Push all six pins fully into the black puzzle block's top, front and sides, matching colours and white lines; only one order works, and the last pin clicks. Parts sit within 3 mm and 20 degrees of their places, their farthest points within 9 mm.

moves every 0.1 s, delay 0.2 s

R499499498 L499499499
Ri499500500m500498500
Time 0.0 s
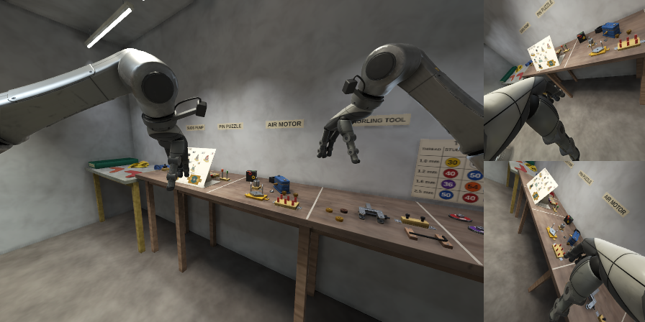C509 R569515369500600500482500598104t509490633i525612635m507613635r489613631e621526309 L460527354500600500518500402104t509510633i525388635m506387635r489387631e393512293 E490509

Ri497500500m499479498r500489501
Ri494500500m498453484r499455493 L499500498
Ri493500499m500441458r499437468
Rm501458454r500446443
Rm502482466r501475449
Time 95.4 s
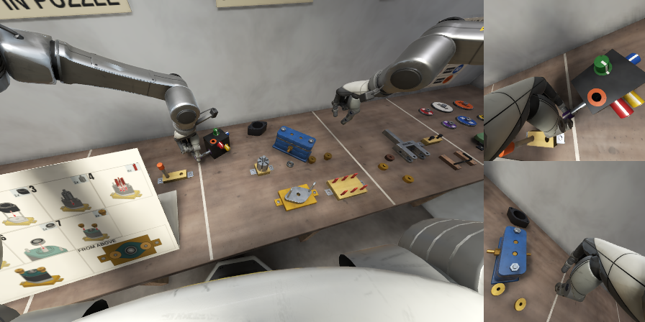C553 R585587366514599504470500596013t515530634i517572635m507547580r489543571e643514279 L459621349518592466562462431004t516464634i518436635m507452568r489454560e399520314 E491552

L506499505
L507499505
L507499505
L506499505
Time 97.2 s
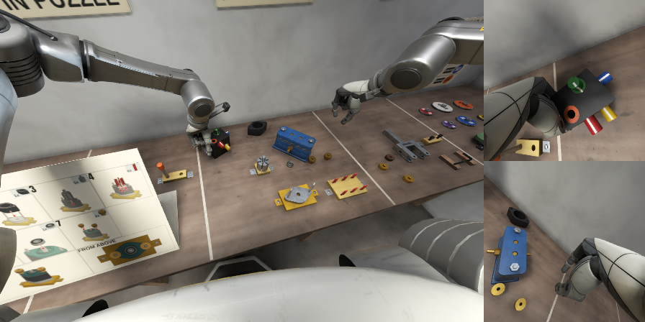C553 R585587366514599504470500596013t515530634i517572635m507547580r489543571e643514279 L466621356518592466562462431007t516466634i517434636m507452568r489454560e406522318 E491552

hold
hold
Lt500502500
hold
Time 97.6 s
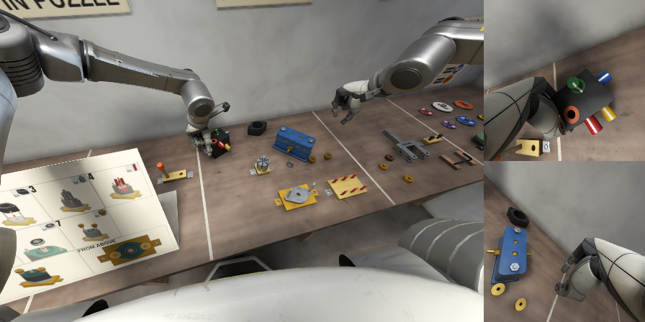C553 R585587366514599504470500596013t515530634i517572635m507547580r489543571e643514279 L466621356518592466562462431012t515469634i517431636m507452568r489454560e406522318 E491552

hold
L496499496t500501499
L492496493500499501500t500500499
L488487489501497501500t500499500i499499500m500501504r500501503
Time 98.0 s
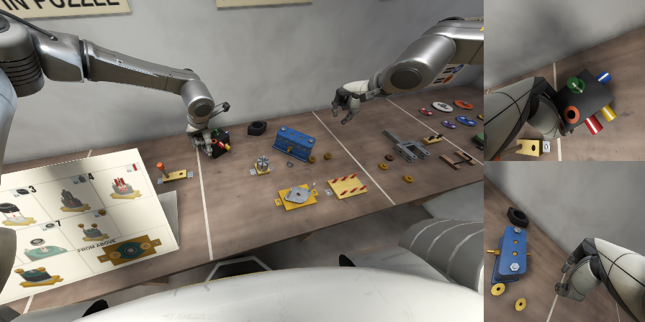C553 R585587366514599504470500596013t515530634i517572635m507547580r489543571e643514279 L466621355518592466562463431014t515471634i517430636m507452568r489454560e406522317 E491552

L485479487502494501500m500501506r500502506
L483477485503489503500m500500506r500502508e492478489
L483480485503486505500m500500503r500502507
L484483485504484506500m500502505r500501505
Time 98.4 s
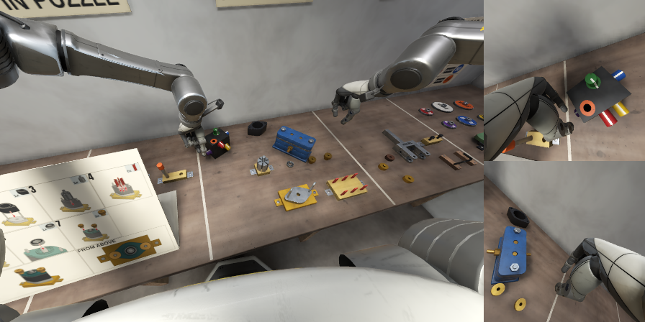C553 R585587366514599504470500596013t515530634i517572635m507547580r489543571e643514279 L460614351519594471570466437013t515470634i516429636m507453573r489456566e401515313 E491552

L482486484504484507500
L481487483503484506500r500500502
L482487483503484506500m499499502
L482487483503484506500
